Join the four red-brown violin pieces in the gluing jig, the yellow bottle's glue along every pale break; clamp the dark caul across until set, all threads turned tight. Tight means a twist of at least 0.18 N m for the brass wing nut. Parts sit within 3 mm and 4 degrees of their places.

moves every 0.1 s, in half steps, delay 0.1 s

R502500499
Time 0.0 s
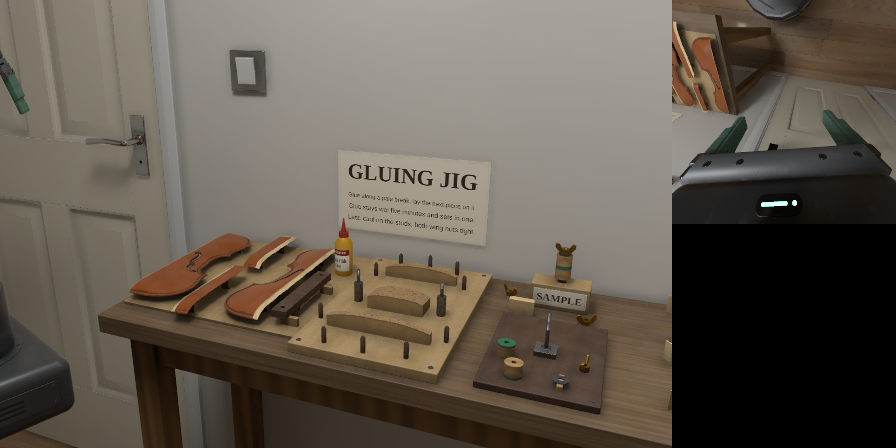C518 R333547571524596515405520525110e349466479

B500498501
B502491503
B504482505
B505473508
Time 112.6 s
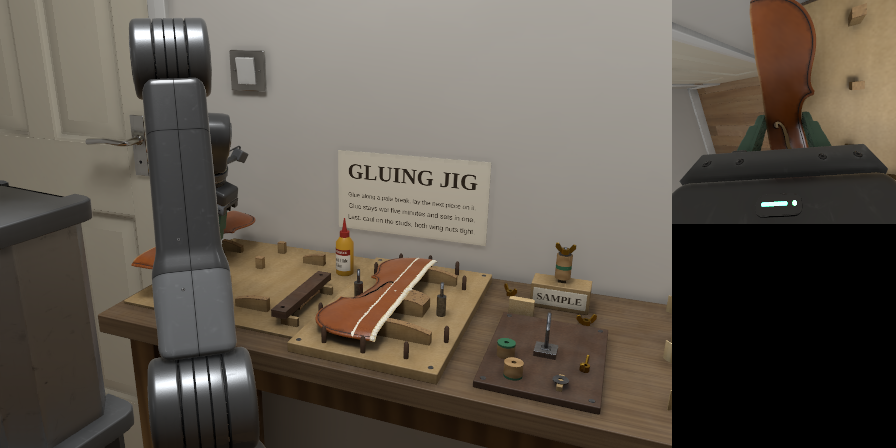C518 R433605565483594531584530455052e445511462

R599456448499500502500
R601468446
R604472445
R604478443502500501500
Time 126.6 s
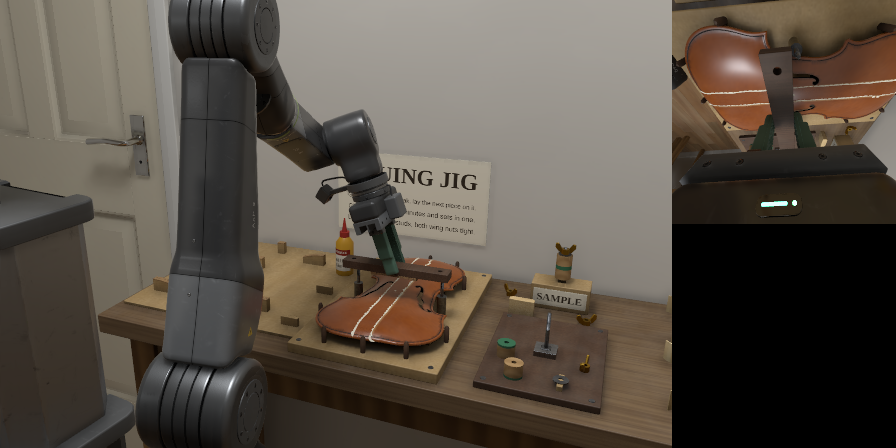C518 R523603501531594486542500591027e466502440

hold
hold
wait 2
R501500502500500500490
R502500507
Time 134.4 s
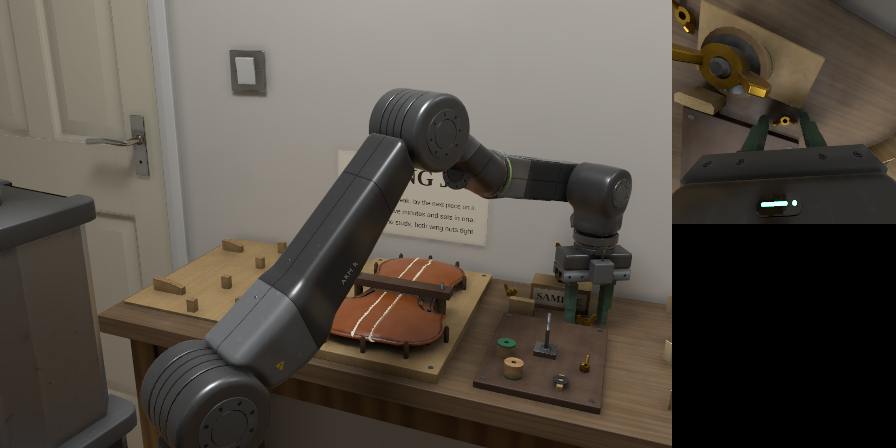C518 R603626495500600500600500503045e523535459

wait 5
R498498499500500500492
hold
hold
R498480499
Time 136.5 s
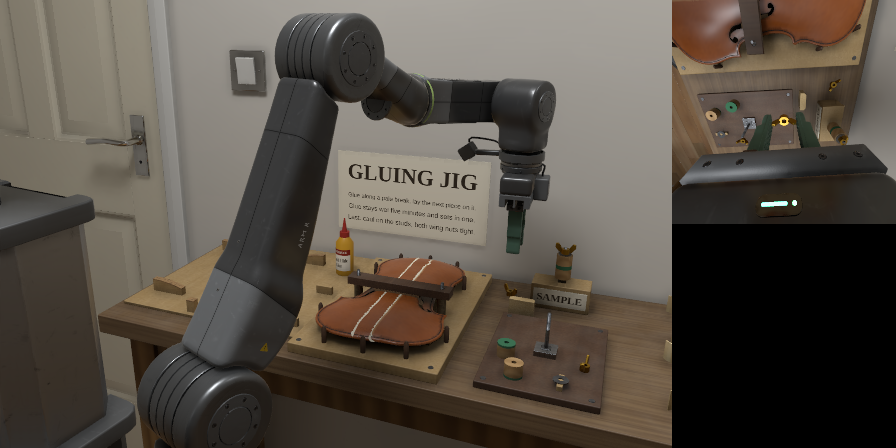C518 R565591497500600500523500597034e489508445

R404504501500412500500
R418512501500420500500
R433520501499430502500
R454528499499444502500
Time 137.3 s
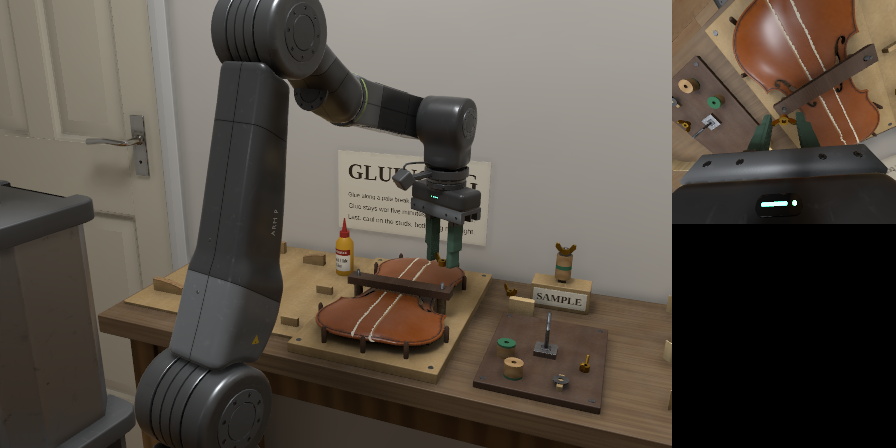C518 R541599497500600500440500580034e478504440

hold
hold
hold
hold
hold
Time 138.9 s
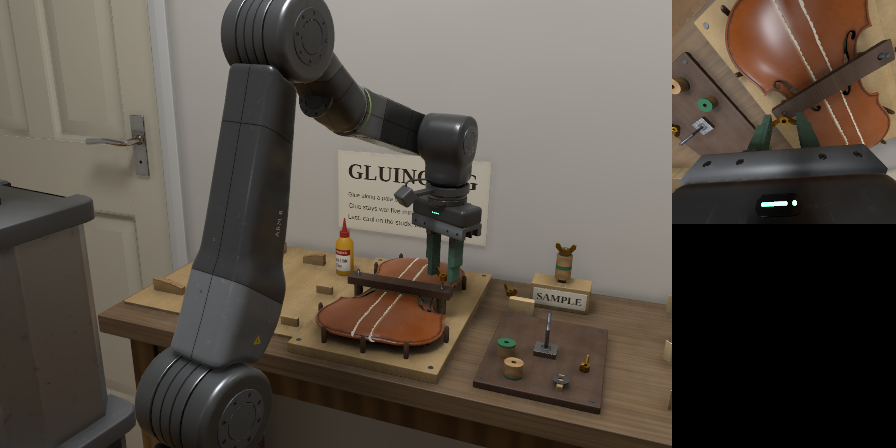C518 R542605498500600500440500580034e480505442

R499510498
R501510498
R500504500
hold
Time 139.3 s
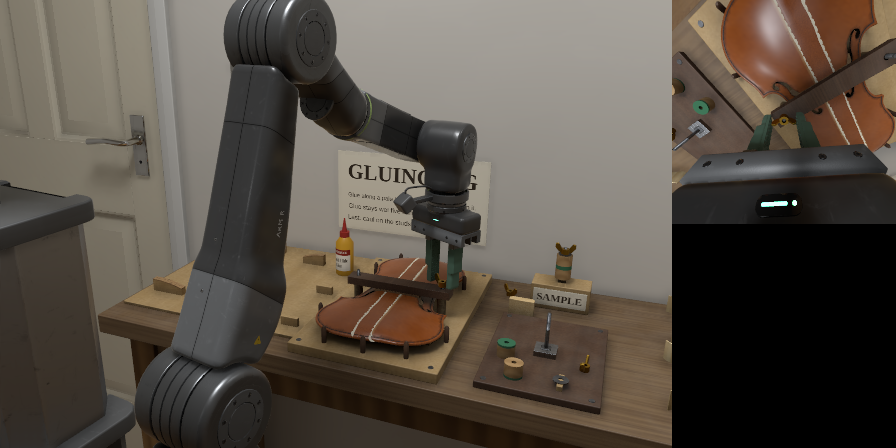C518 R541608498500600500440500580034e481506443

hold
R501500498501548498490
R501500498501596498500
R501500498500618500500
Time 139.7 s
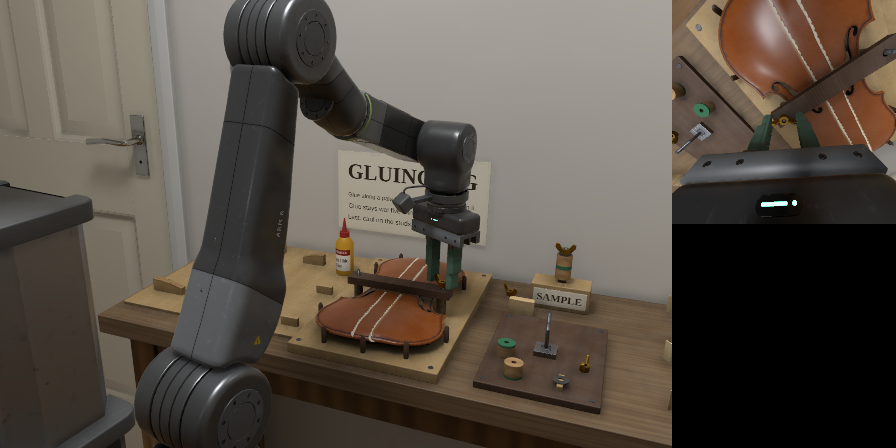C518 R541608498500600500451500587034e481506443

R501500498500620500500
R501500498500620500500
R499500498500620500500
R499500498500620500500
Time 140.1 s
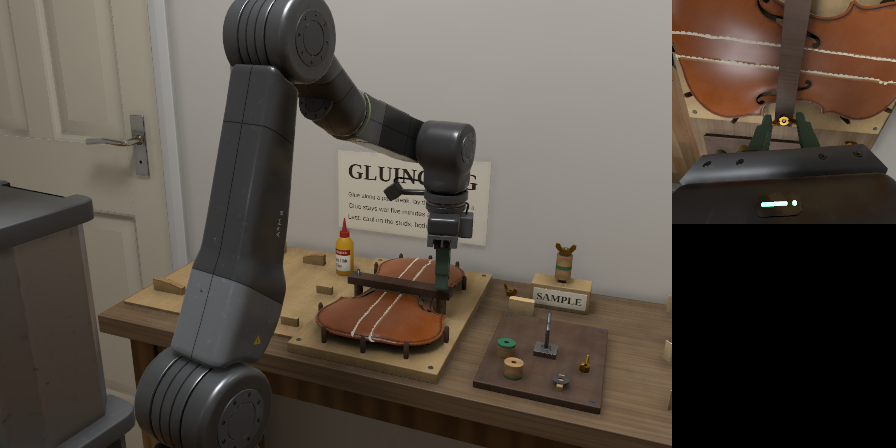C518 R541608498500600500535500594034e481506443

R499500498500620500500
R499500498500620500500
R499500498500620500500
R499500498500620500500
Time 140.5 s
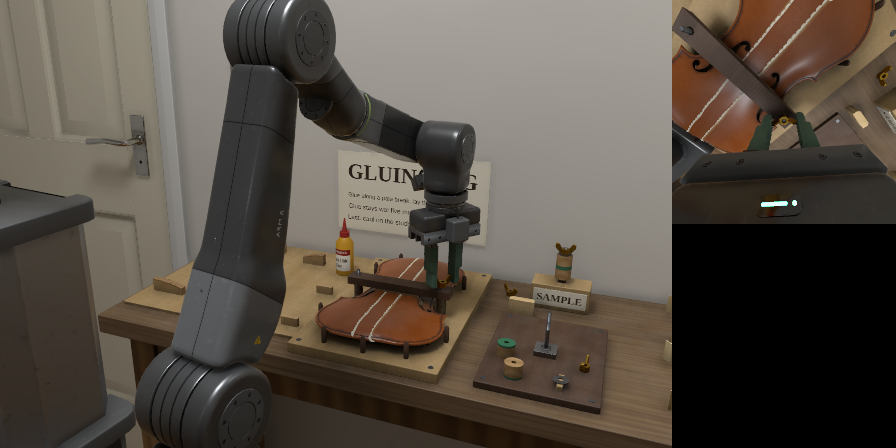C518 R542608498500600500594500533034e480505443

R499500498500618500500
R498500499500618500500
R498500499500620500500
R498500499500620500500
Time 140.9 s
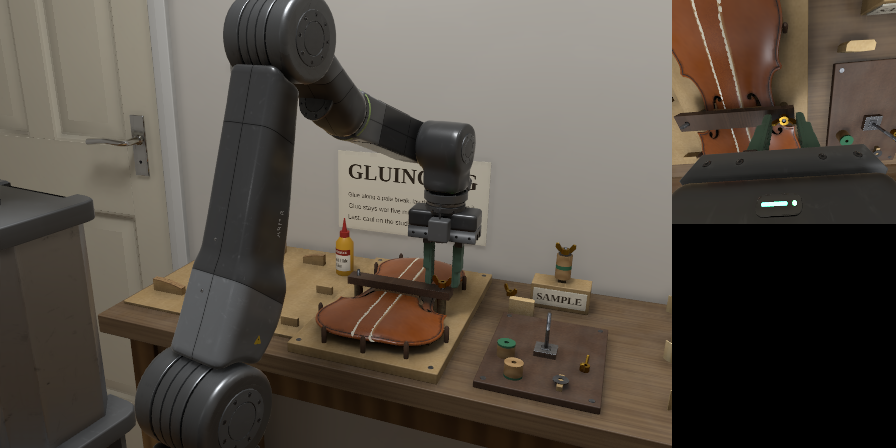C518 R542608498501600500579499439034e481506443

R498500499502618501500
R498500499502618501500
R498500499500620500500
R498500499502620501500
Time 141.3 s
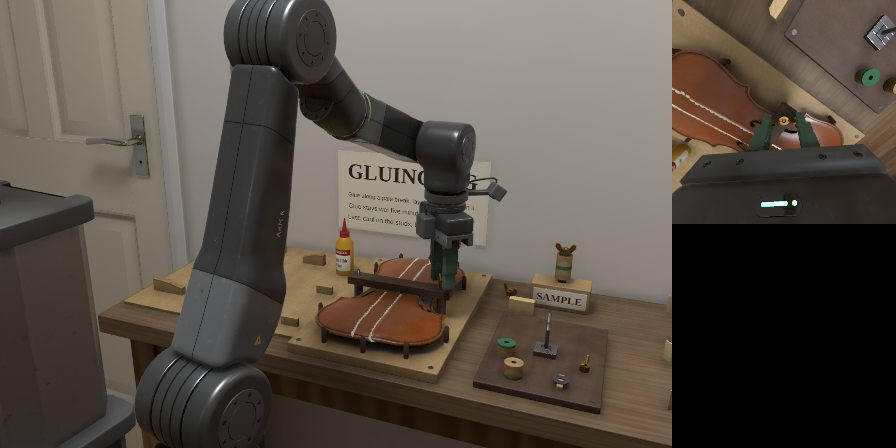C518 R542608498500600500515500401034e481506443

R500500500502618501500
R500500500500618500500
R500500500500620500500
R500500500501620498500
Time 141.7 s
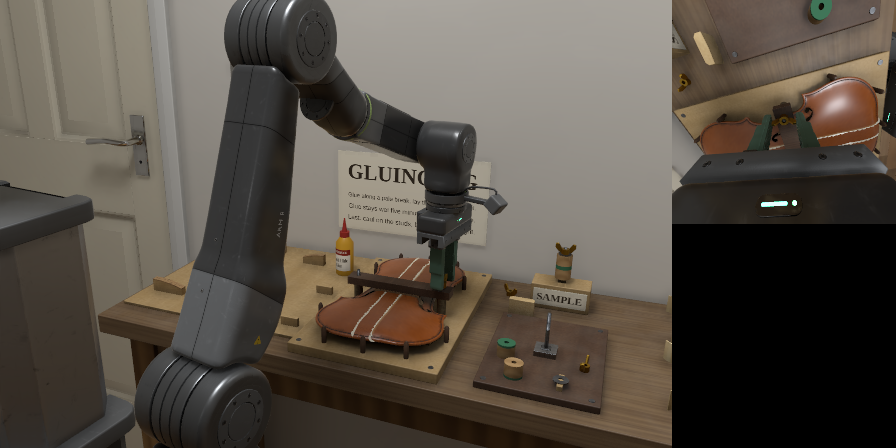C518 R542608498500600500434500425034e481506444

R500500500501618498500
R500500500502618501500
R500500500502612499510
R500498500501570498500
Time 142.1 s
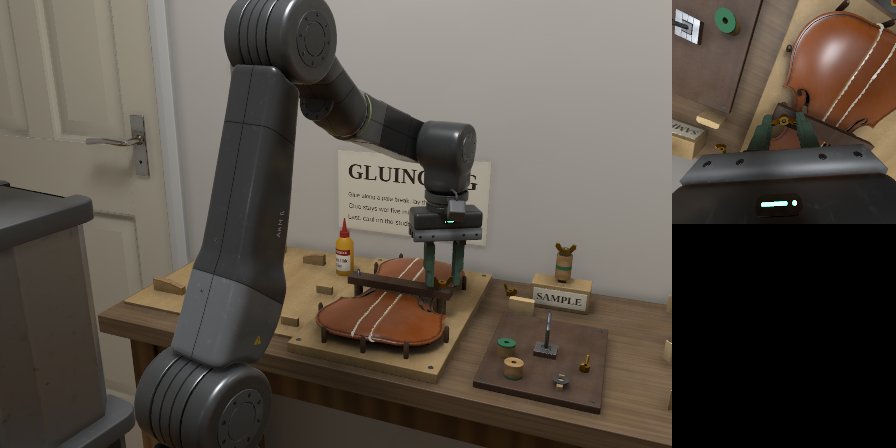C518 R542608498500600500401500514034e481506443

R500498500500526500500
hold
hold
hold
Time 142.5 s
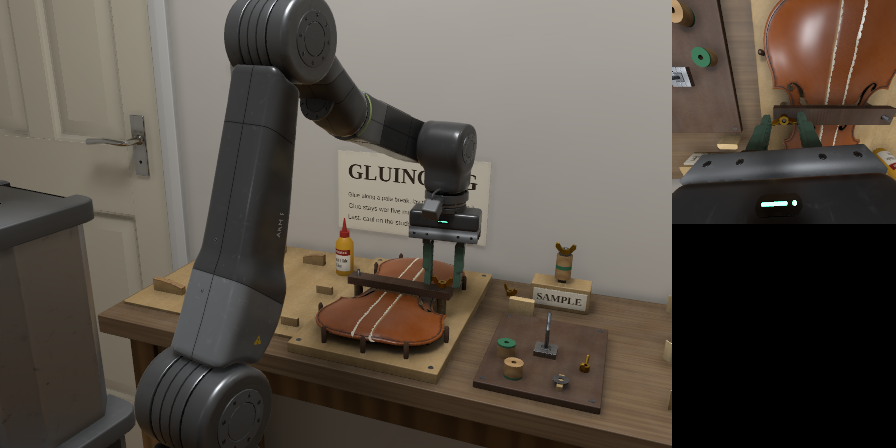C518 R542608498500600500406500535044e481506443

R499500498501492498500
R499500498500450500500
R500498500500404500500
R500498500500384500500
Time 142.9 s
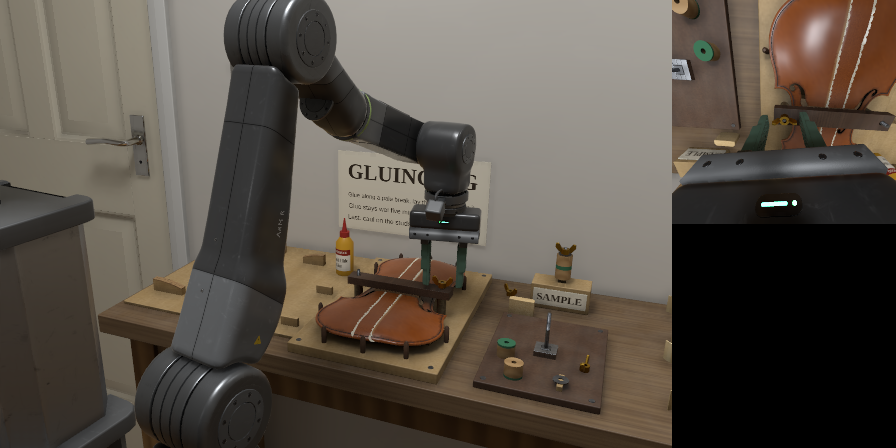C518 R542608498500600500401500510044e481506444

R498498499500380500500
R498498499500378500500
R498498499500378500500
R498500499500378500500
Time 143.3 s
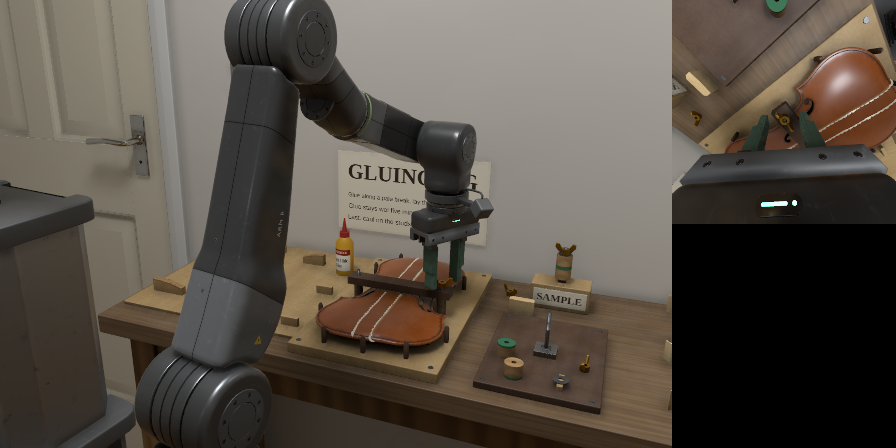C518 R542608498500600500429500429044e481506444

R498500499500378500500
R499498498500378500500
R499498498500378500500
R499498498500380500500
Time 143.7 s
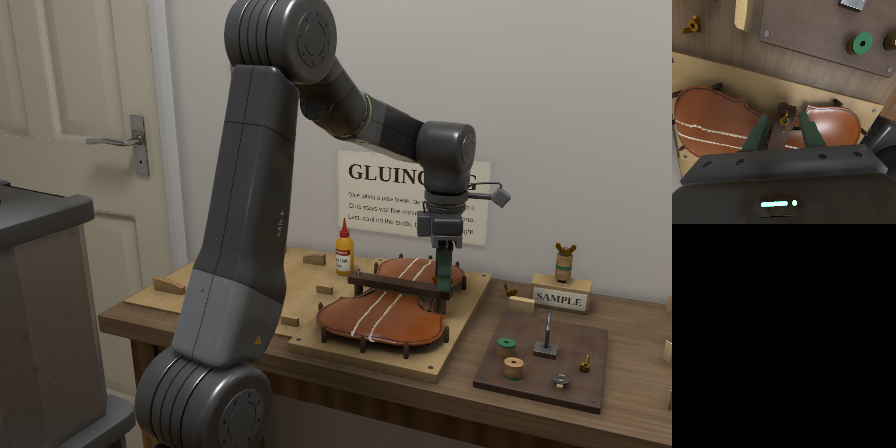C518 R542608498500600500512500401044e481506443

R498500499500380500500
R499500498500378500500
R499498498500386500460
R499498498500428500460
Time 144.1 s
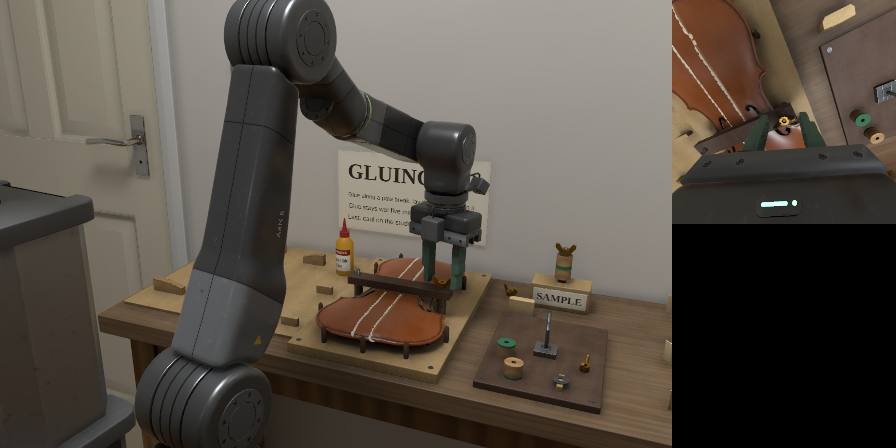C518 R542608498500600500585500447044e481506443

R498498499500474500460
hold
hold
R500500500500500500490
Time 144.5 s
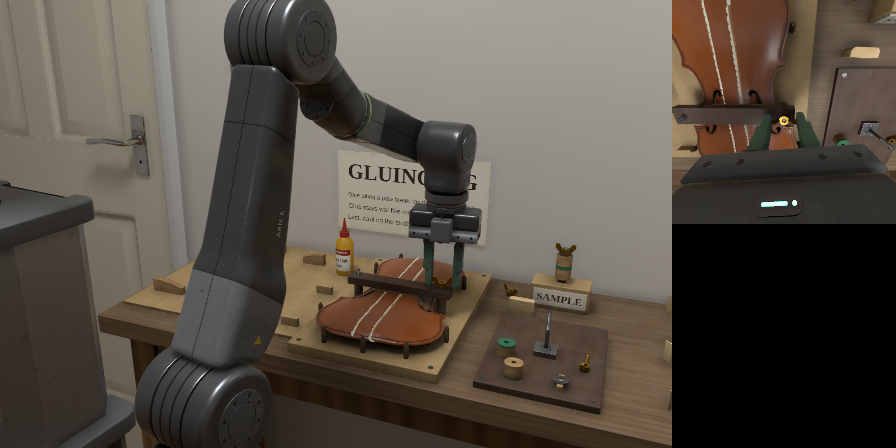C518 R542608498500600500594500466034e481506443

R500500500500508500490
R498500499501550498490
R498500499501594498500
R498500499500616500500
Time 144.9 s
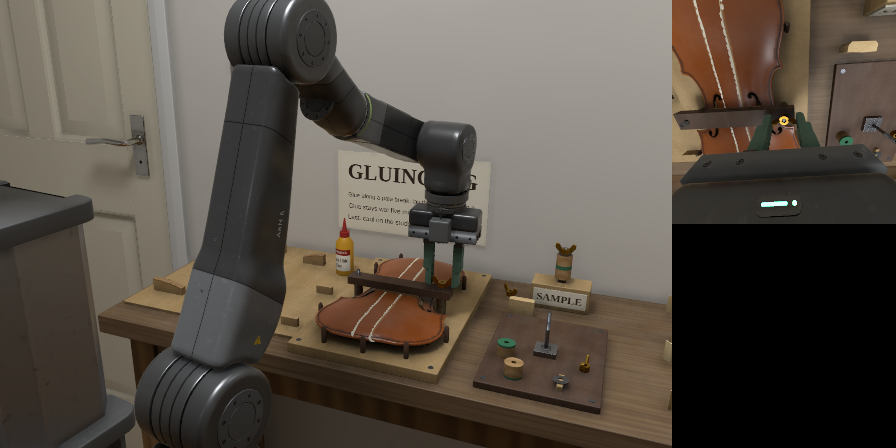C518 R542608498500600500588500452034e481506443

R498500499500622500500
R498500499500622500500
R498500499500622500500
R498500499500622500500
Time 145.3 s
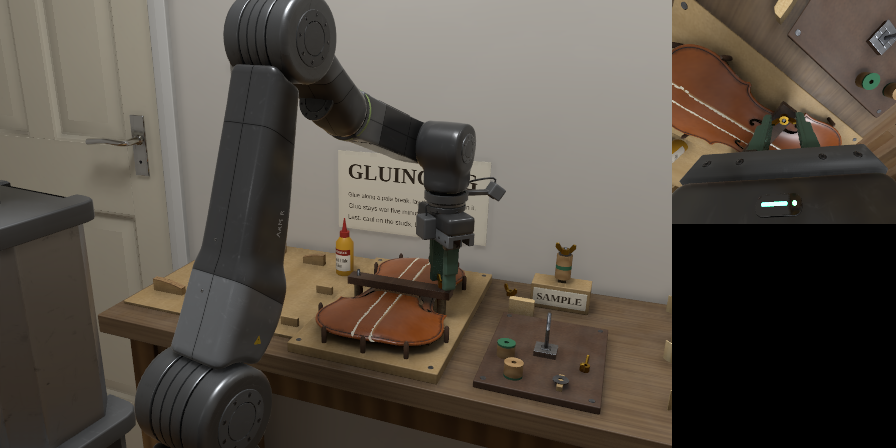C518 R542608498500600500508500400034e481506443

R498498499500622500500
R498498499500622500500
R498500499500622500500
R500498500500622500500
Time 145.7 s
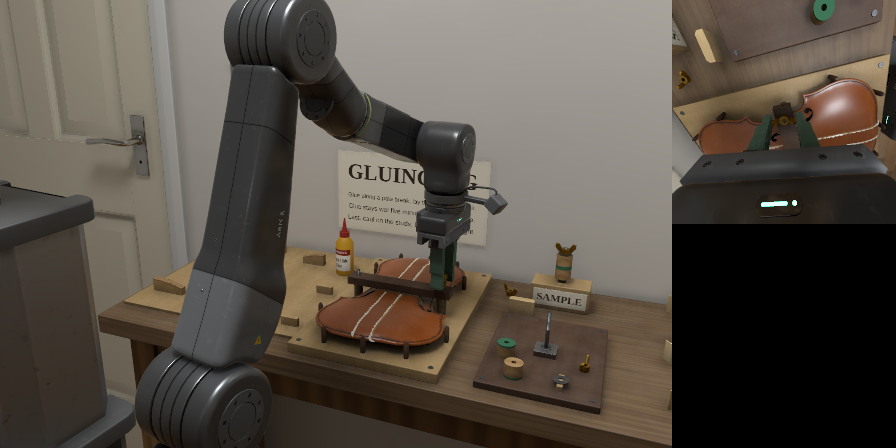C518 R542608498500600500427500431034e481506443

R500498500502622501500
R500498500502622499500
R498498499500612500500
R498498499500572500500
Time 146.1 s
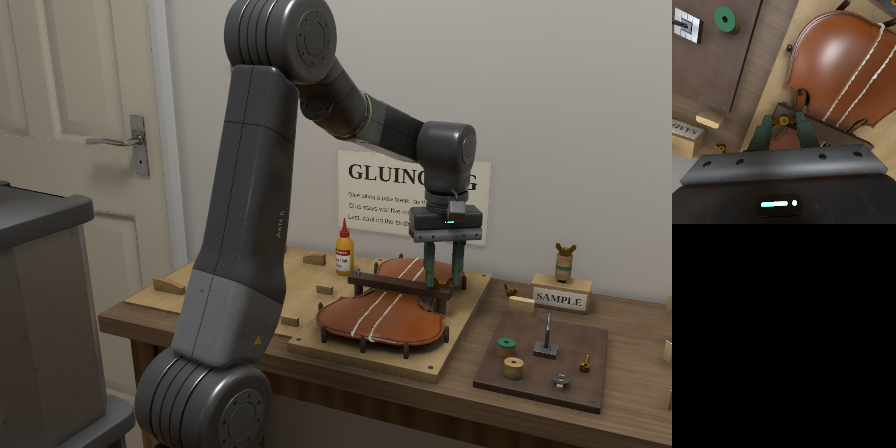C518 R542608498500600500400500503034e481506443

hold
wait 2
R500498500500500500510
hold
hold
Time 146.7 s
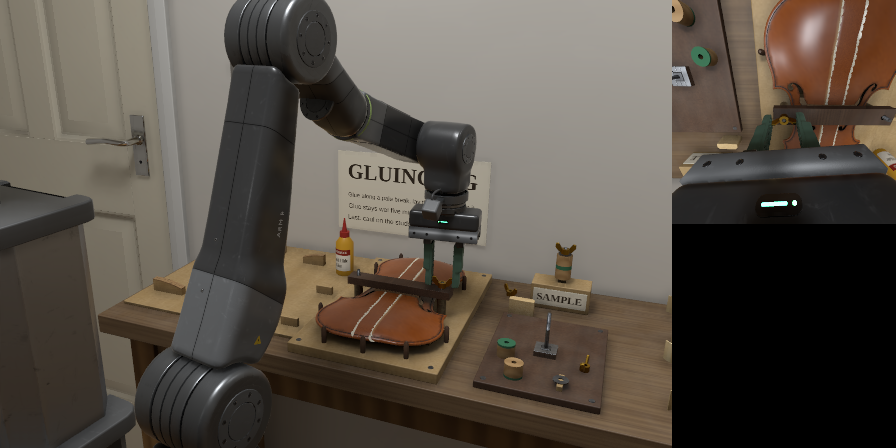C518 R542608498500600500406500534034e481506444

hold
hold
R499500498
R499500498500474500500
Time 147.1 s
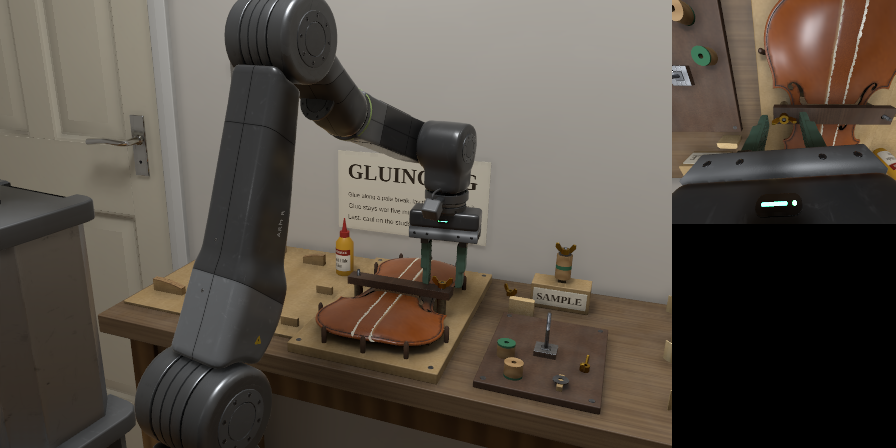C518 R542608498500600500406500534044e481506444

R499498498500426500500
R498498499500392500500
R498498499500380500500
R499500498500378500500
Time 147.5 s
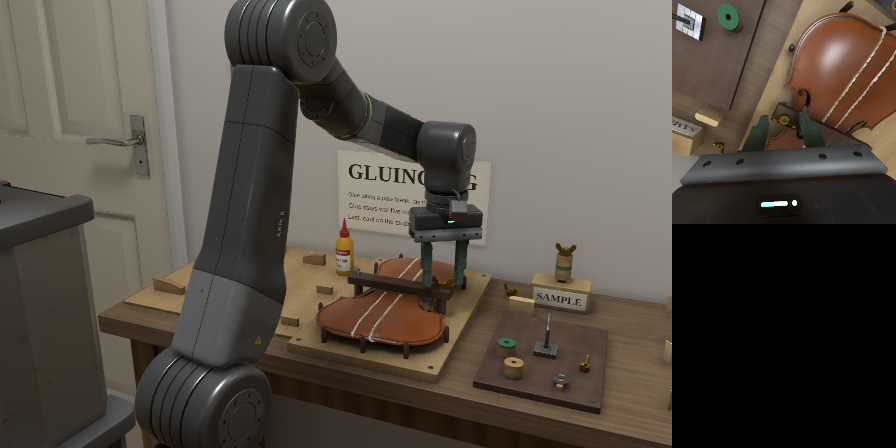C518 R542608498500600500406500467044e481506444

R499500498500378500500
R499498498500378500500
R498498499500378500500
R498498499500378500500
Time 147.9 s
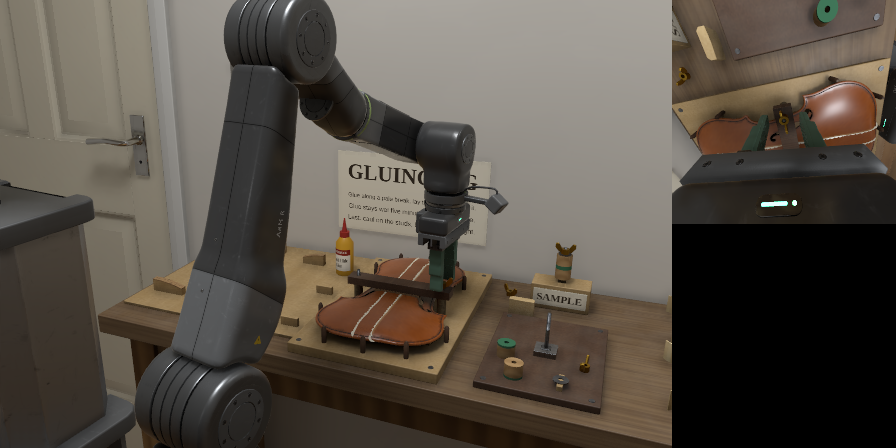C518 R542608498500600500467500405044e481506443

R500498500500378500500
R501498498500380500500
R499500498500380500500
R498500499500378500500
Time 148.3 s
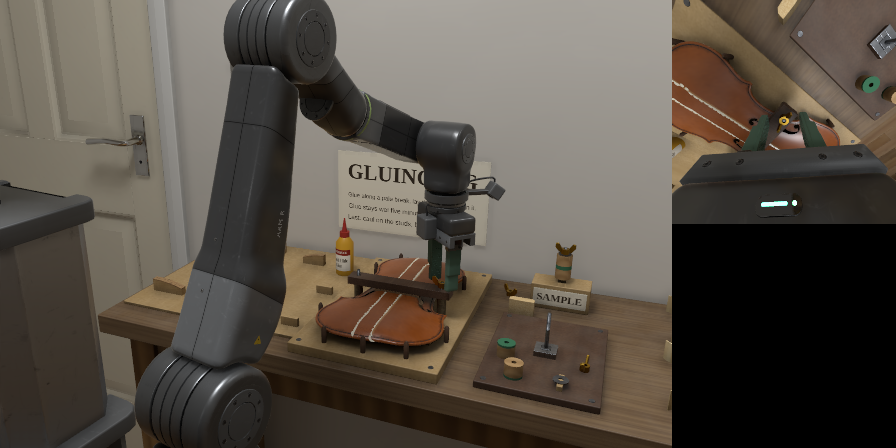C518 R542608498500600500543500410044e481506443

R498498499500378500500
R498498499500406500460
R499498498500452500460
R499500498500486500460
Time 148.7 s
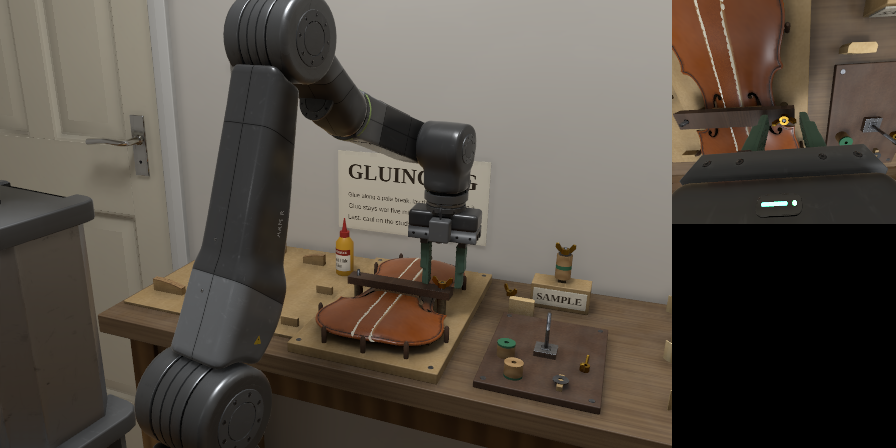C518 R542608498500600500594500465044e481506443

hold
R500498500500502500490
R500498500500502500490
R500498500500528500490
R500498500500574500500
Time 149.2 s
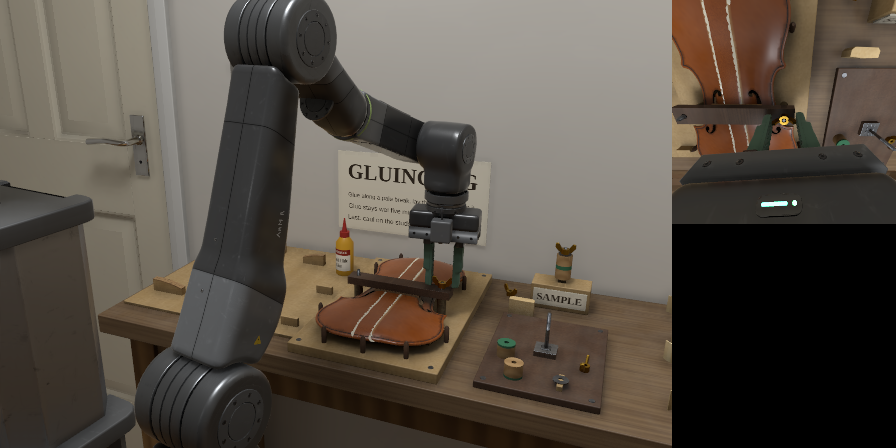C518 R542608498500600500594500466034e481506443

R500498500500608500500
R500498500500620500500
R500498500501622498500
R500498500501622498500
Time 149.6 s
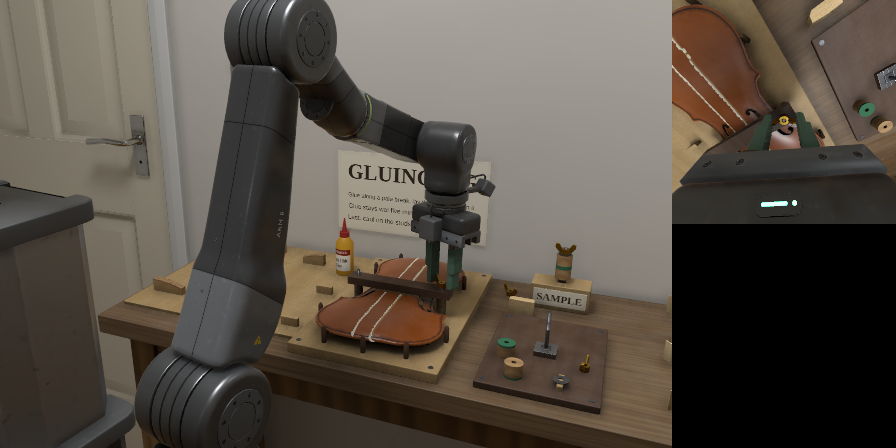C518 R542608498500600500541500409034e481506443

R500498500500622500500
R500498500500622500500
R500498500500622500500
R500498500500622500500
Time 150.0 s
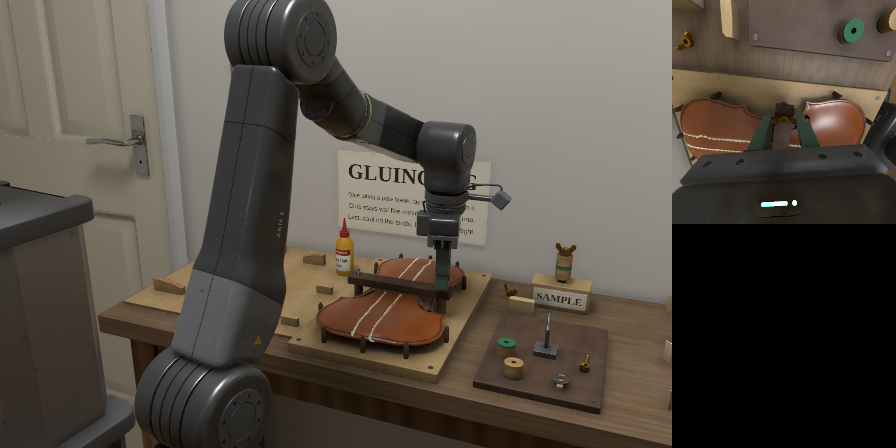C518 R542608498500600500465500406034e481506443

R500498500500622500500
R500498500501622498500
R500498500500622500500
R500498500500622500500
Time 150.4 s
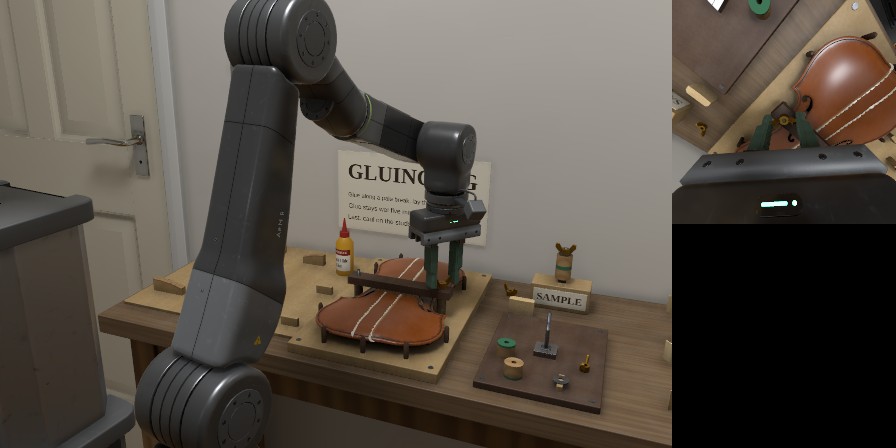C518 R542608498500600500402500480034e481506444

R500498500501594498510
R500498500501548498500
hold
hold
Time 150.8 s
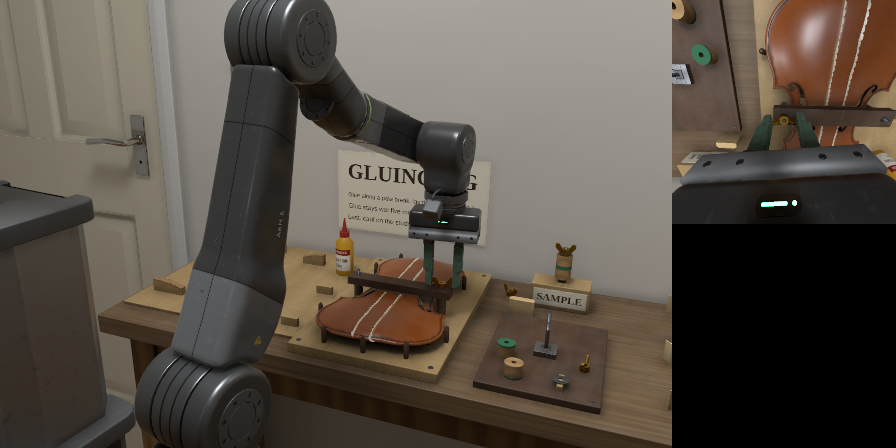C518 R542608498500600500406500535037e481506444

hold
hold
R499500498500472500500
R499500498500426500500
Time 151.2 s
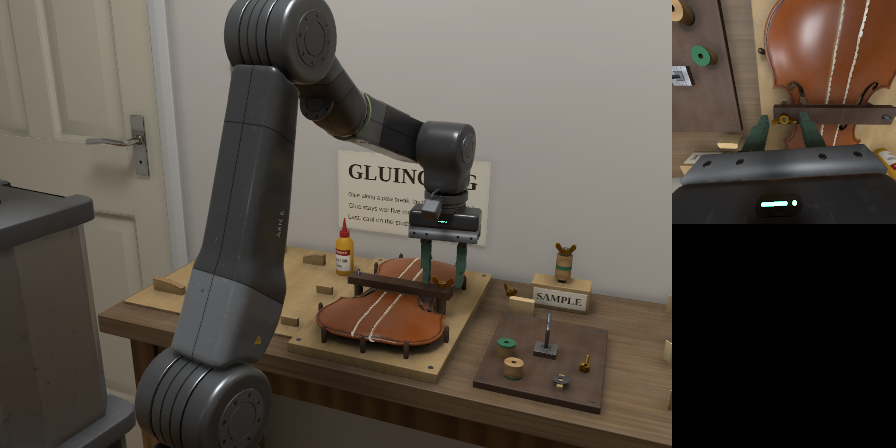C518 R542608498500600500404500527044e481506444

R499498498500392500500
R499498498500380500500
R498498499500378500500
R498500499500378500500
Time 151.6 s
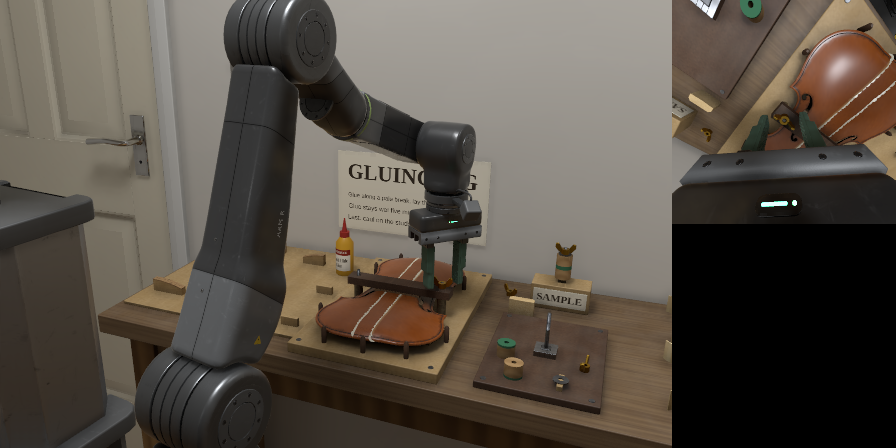C518 R542608498500600500410500457044e481506443

R498498499500378500500
R499498498500378500500
R499498498500378500500
R499500498498378499500
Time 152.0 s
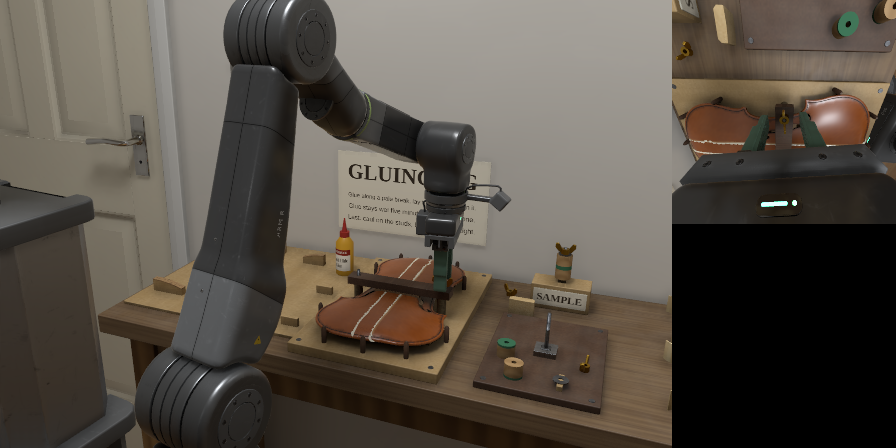C518 R542608498500600500489500401044e481506443

R498500499498380499500
R498498499500380500500
R500498500500378500500
R501498498500378500500
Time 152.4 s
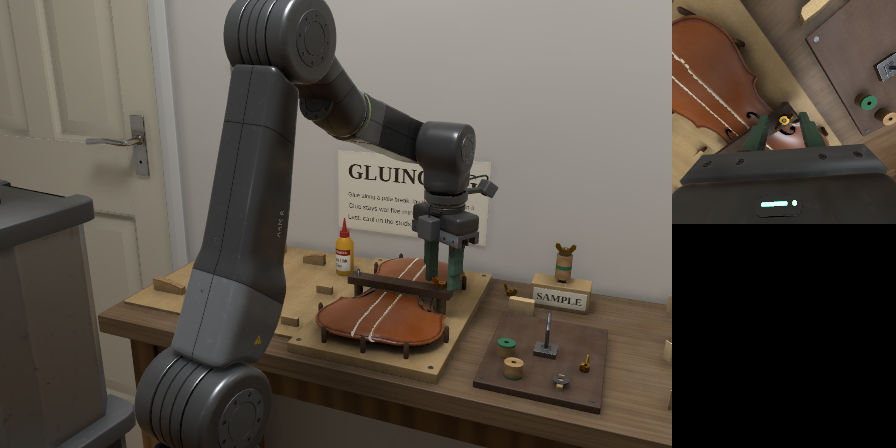C518 R542608498500600500571500429044e481506443

R498500499500406500460
R499498498500452500460
R498498499500486500460
R498498499500500500462
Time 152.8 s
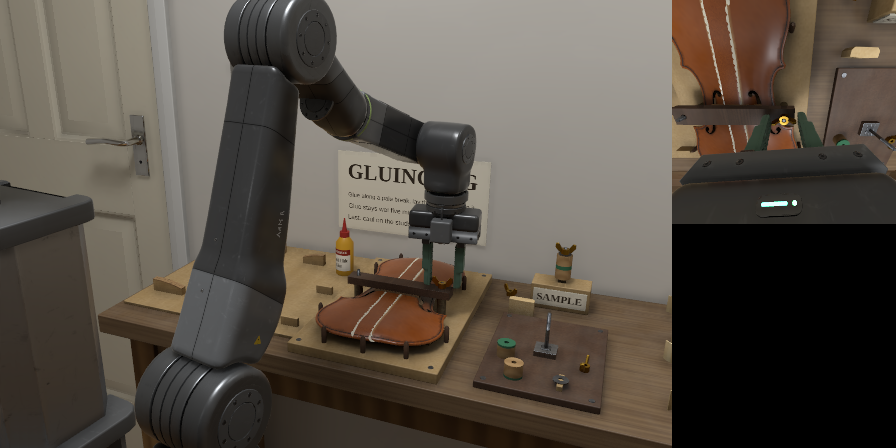C518 R542608498500600500594500466034e481506443

hold
hold
R498498499500526500500
R500498500500574500500
R500498500500610500500
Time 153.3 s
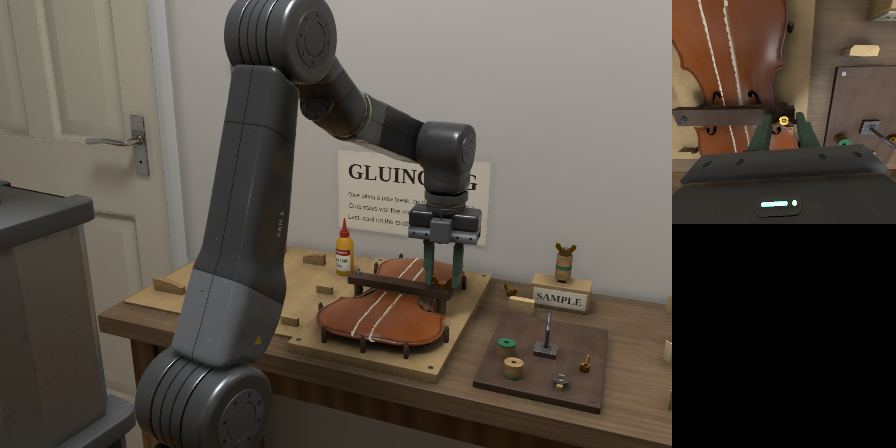C518 R542608498500600500591500459034e481506443

R500498500500620500500
R498498499501622498500
R498498499501622498500
R498498499500622500500
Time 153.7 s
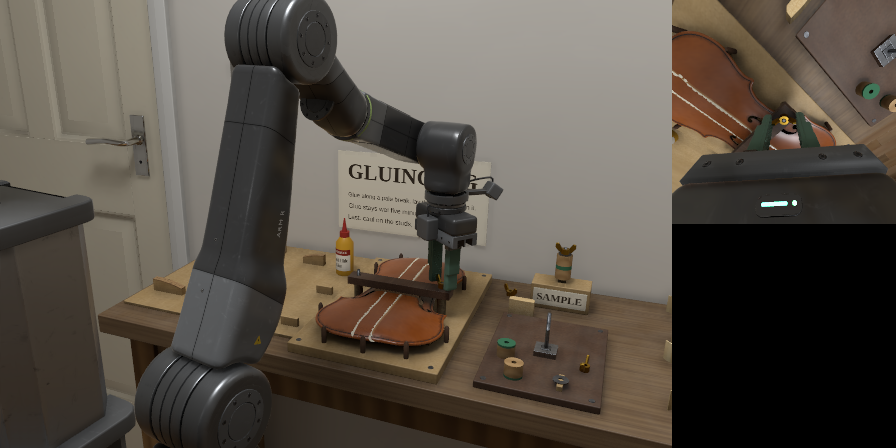C518 R542608498500600500530500405034e481506443

R498498499500622500500
R498498499500622500500
R500498500500620500500
R500498500500622500500
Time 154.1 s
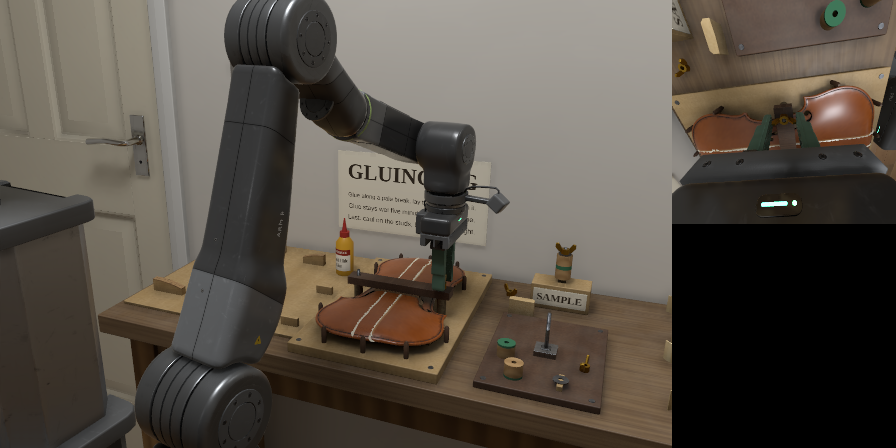C518 R542608498500600500435500424034e481506444

R500498500501622498500
R498498499501622498500
R498498499502622499500
R500498500502594499500
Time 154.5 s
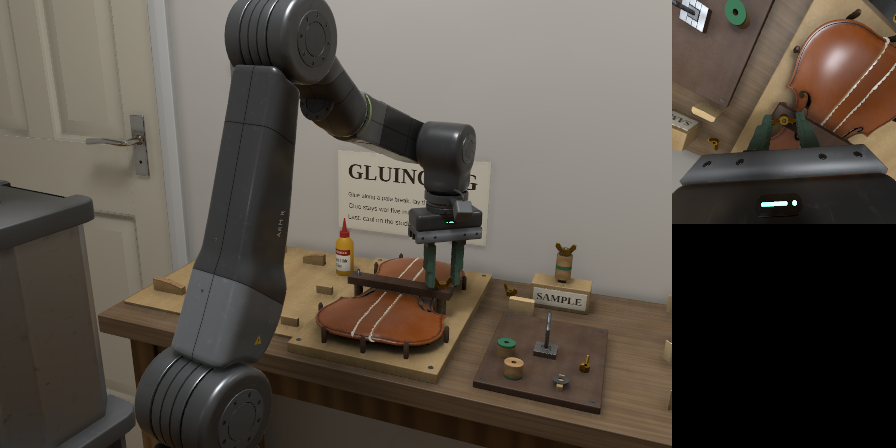C518 R542608498500600499400500492034e481506444

R500498500501546498500
R500498500500514500500
R500498500500502500500
hold
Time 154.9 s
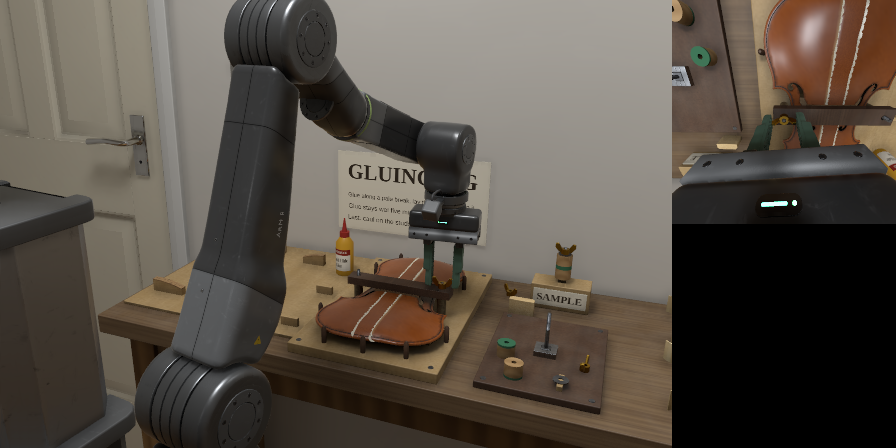C518 R542608498500600500406500535034e481506444

R500498500500498500510
hold
hold
hold
hold
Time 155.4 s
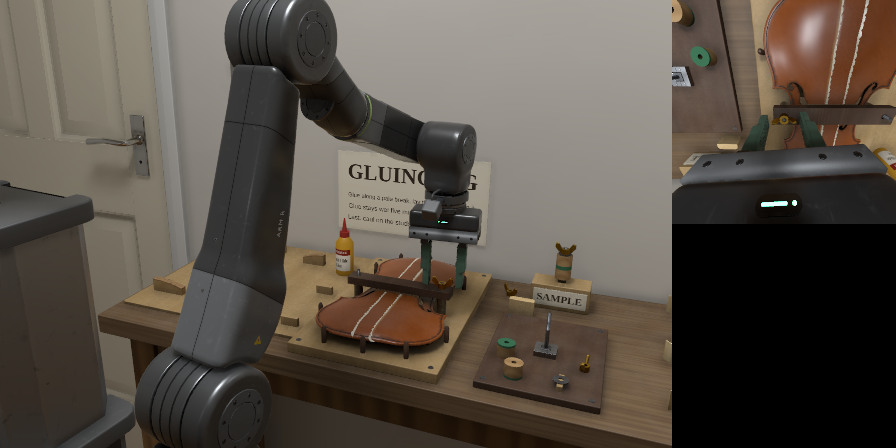C518 R542608498500600500406500534044e481506444

hold
R499498498500472500500
R499498498500426500500
R499498498500392500500
R498500499500380500500
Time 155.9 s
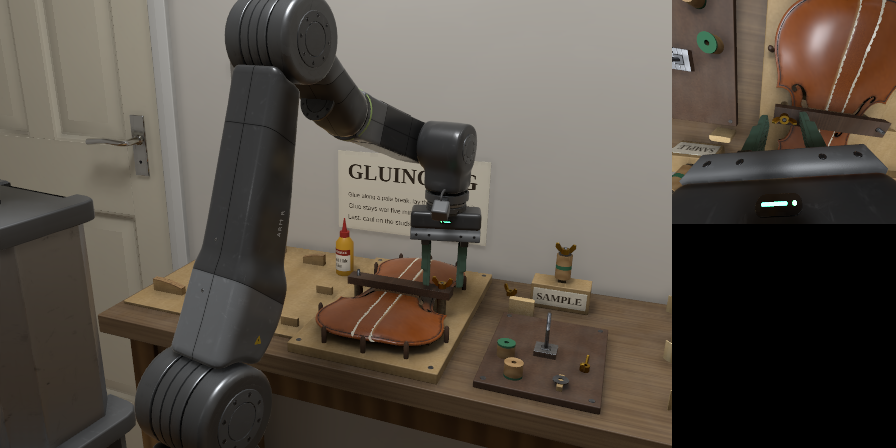C518 R542608498500600500401500510044e481506444

R498500499500378500500
R498498499500378500500
R499498498500378500500
R499498498500378500500
